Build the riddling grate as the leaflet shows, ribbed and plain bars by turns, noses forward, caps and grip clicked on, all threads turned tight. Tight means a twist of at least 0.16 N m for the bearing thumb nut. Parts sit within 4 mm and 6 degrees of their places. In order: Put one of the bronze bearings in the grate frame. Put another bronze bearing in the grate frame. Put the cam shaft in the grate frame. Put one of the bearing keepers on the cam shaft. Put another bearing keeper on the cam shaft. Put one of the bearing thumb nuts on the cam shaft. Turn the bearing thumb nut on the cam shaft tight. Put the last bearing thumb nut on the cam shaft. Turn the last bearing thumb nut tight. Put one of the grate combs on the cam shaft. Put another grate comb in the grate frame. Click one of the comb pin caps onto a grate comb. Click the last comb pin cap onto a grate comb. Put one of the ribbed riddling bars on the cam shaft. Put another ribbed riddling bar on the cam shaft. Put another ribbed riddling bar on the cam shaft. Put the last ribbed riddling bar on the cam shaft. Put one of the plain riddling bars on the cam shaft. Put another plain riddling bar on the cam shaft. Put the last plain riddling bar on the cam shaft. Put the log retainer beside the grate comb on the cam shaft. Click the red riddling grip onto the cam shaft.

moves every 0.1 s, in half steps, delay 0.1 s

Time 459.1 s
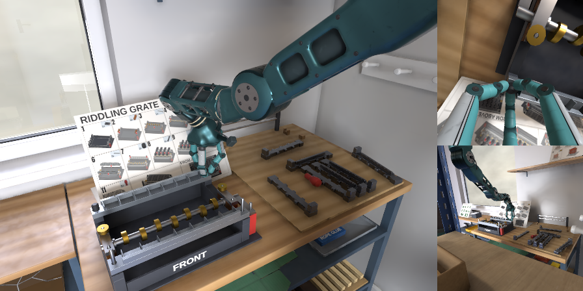C528 R489613430500600500406500465011t500488650i513507651m488507651e519539380

Rt500502499i496498498m504498498
Rt500499500i501500500m499500500
Rt500499500i501501500m499501500
Rt500499500
hold
R497500501
R498488499
R502476501t500497500i503502500m497502500
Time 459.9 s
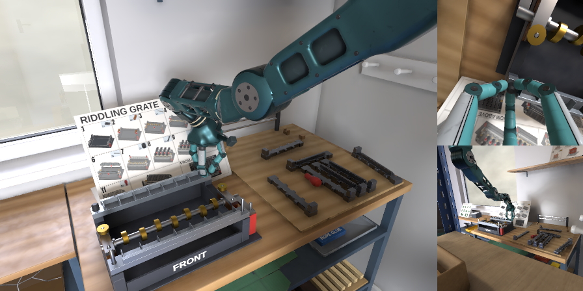C528 R490613430500600500406500465015t500486651i515508651m486508651e519539380

R518468503t500489500i510505500m491505500
R543468507t500484501i514508501m487507501
R573476512t500486501i510506501
R593486516500498500500t500492501m493504501
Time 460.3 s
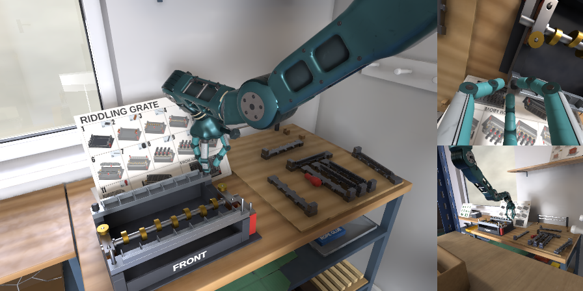C528 R493607431500600500406500465032t500476651i522513651m479512651e523544378

R606492517500496500500
R608496518500494500500
R608498518
R606498517501496498500
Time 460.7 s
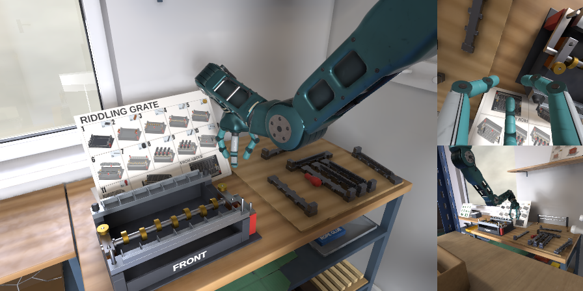C528 R514605435499600500407499462047t500468652i527516652m473516652e537554375

R606498517501494498500
R607500520
R607500520500496500500
R606500517500494500500
